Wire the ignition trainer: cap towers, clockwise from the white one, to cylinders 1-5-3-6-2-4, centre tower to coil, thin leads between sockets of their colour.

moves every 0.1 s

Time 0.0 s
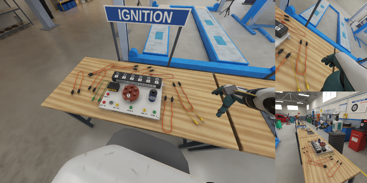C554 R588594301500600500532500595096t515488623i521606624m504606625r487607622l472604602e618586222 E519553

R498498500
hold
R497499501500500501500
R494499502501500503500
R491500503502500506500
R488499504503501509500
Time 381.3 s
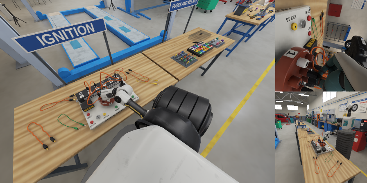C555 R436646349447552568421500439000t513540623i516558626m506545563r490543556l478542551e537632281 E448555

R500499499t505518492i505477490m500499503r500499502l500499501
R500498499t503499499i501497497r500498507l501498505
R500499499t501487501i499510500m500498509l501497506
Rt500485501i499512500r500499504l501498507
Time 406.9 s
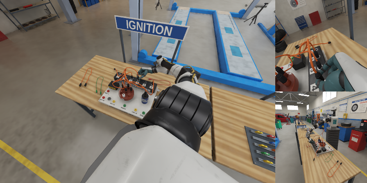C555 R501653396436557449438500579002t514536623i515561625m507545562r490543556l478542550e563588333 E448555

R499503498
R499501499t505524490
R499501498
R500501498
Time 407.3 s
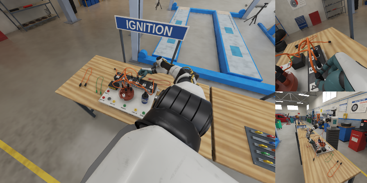C555 R501654396435557449438500579002t515536623i515561625m507545562r490543556l478542550e561590332 E448555

hold
hold
hold
hold
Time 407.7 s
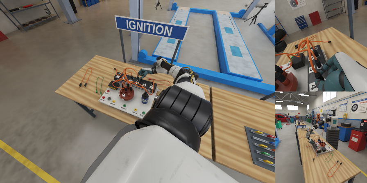C555 R501655396435557449438500579002t515536623i515561625m507545562r490543556l478542550e561590333 E448555

R501500499t504529487i506470486
R502502499t505534483i507466481
R502503499t505535482i507465480
R502505498
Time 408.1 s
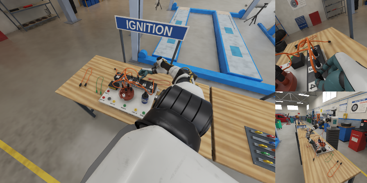C555 R502655396435557449438500579002t516536623i516561625m507545562r490543556l478542550e560591333 E448555

R502506497
R502507497
R502508497
R502507497
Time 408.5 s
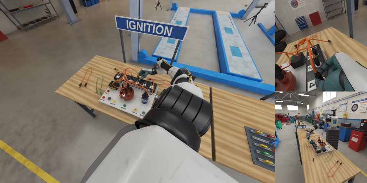C555 R503657396435557450438499579002t516537623i517561625m507545562r490543556l478542550e559592333 E448555

hold
hold
R500501498t503527488i504472487
R499497498t501509497i501490497
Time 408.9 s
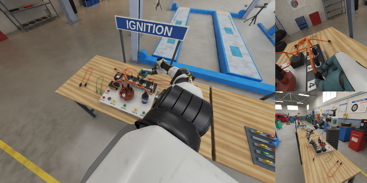C555 R503657397435557450438500579002t516536624i516561625m507545562r490543556l478542550e558592333 E448555

R499496498t500499500i500501500
R500496498t501497500i501503500
R499494499t501495500i501504500
R499491499t500490500i499506500m500499505r500500503l500498504
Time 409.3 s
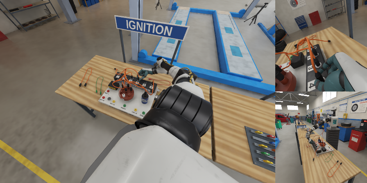C555 R502656396435557449438500579008t516532624i517566625m507545563r490543556l478542551e560591333 E448555

R499490499t499492500i498506500m500498507r500499504l500499503
R498491499i498502500m500499508r500498507l501498506
R498492500i499498500m499500506r500499504l500499503
R498492500m499500505r499500504
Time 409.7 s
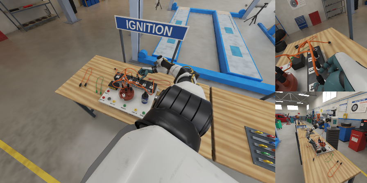C555 R502653397436557449438500579016t515526624i515569625m506544572r490541562l478539556e562589333 E448555

R499494499t500500501m500500502r500500502l500500502
Rm500500502r500500502
Rr500500502
Rr500500502l501500502
Rt500505500i500496500r500499501
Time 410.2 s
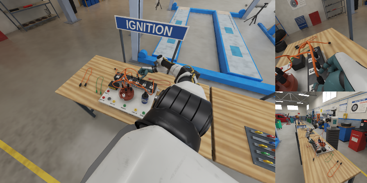C555 R502652397436557449438500579015t515526625i515568625m506543574r490541565l478539558e562588333 E448555

Rt500506500r500499501
Ri500496500
Rt499505500i500496500
Rt499505500i500496500
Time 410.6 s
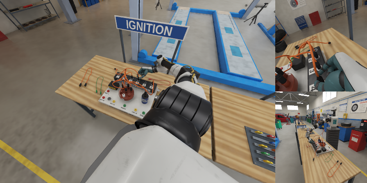C555 R502652397436557449438500579006t515532625i516563625m506544574r490540566l479539559e562588333 E448555

Rt499505500i500495500
R500498499t500505500i500495500
Rt501504499i501496499
Rt501511496i502490496m500500497r500500497l500500498
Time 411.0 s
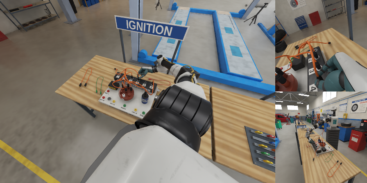C555 R502652397435557449438500579002t515535625i516560626m506544574r490540566l479539559e562588333 E448555

R499498498t502516494i503485494
Rt501516494i502485494m500500497r500500497l501500497
Rt501516494i502484494m500500497r500500497
Rt500511496i501488496m500500497r500500497l501501498
Ri502488496m500500497r500500497l500500498
Rm500500497r500500497l500500498
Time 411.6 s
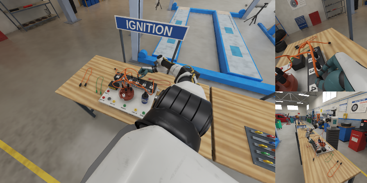C555 R502652397436557449438500579000t515537624i516559625m506544569r490540561l479540556e562588333 E448555

Rm500500497l500500498
Rm500500497r500501497l500501498
hold
Rm500500497l500501498
hold
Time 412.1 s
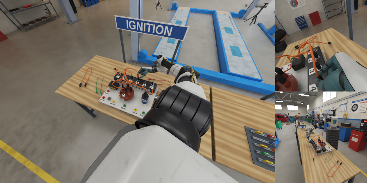C555 R502652397436557449438500579000t515537624i516559625m506544564r490541557l479541552e562588333 E448555

Rm500501498r499501499
Rt500513496i502487496l500501499
R500500498t501514495i503486495
R500501497r500501499
R500503497t501516494i503484493r500502499
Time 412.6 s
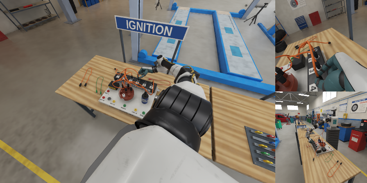C555 R502652397435557449438500579000t516537624i517559625m506545563r490542556l478542551e562588333 E448555

R500505497t500519493i502480492
R501507498t500522491i502478490
R501509498t500525489i503475489
R501510497t500528487i503472486
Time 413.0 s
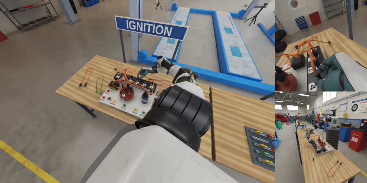C555 R503653397435557449438500579000t520538624i522559625m506545563r490543556l478542551e560590334 E448555

R500510497t497530485i499469483
R500512497t500530485i501469484
R501514497
R502515497
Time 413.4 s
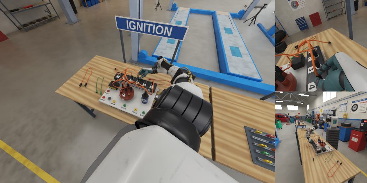C555 R503654398435556450438499579000t519538624i518559625m506545563r490543556l478542551e558591335 E448555

hold
hold
R500510496t500529486i503470485
R500504497t500515494i501485494
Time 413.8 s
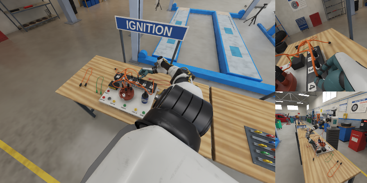C555 R503654398434556450438499579000t519538624i518559625m506545563r490543556l478542551e558591335 E448555

R499498498t500499500i500501500
R499497499t500497500i500502500
R499497498t501496500i500504500
Rt499489500i499510500m500499503r500498502l500499502
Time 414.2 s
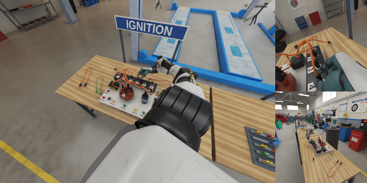C555 R503654397435557449438500579004t519535624i518561625m506545563r490543556l478542551e560590333 E448555

Rt497488500i498512500m500499506r500499504l500499503
Rt497492500i498506500r500498507l501498506
Ri498501500m500500506l500499504
R500496500i499498500m500500506r500500504
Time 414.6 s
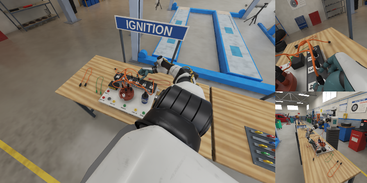C555 R503654397436557449438500579018t516525624i516570625m506544570r490541563l478540556e561590333 E448555

R504488503t499500500r500500502l500500502
R509478506500500499500r500500502
R511473507498502495500
R510475507495503491500m500500501r500500502l501500501
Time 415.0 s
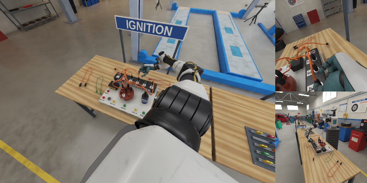C555 R507646400437559449440505580017t515524624i516569625m506544574r490541565l478540558e564584334 E448555

R508487510491505486500r500499501
R507499514489507481500
R505506513488508478500l500499501
R503508511488508478500
